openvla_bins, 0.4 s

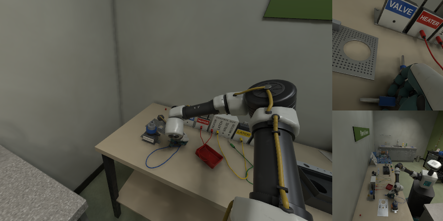R 49 195 647, -25 79 55, 70 -25 67, 12, tips 17 28 107, 18 66 108, 6 43 74, -10 40 66, -21 39 59. Base. Head -43 20. Camera 464, 12 -88 -47

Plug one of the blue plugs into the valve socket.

128 128 128 128 128 128 14 128 132 128 128 124 128 128 128 128 128 128 128 128 128 128 128 128 128 128 128
